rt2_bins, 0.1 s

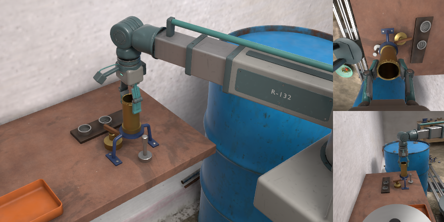R 635 214 178, 0 0 -100, 100 -2 0, 49. Camera -279 803 929, 64 -50 -58, -61 -79 1

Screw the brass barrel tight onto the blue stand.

0 128 128 128 128 128 92 148
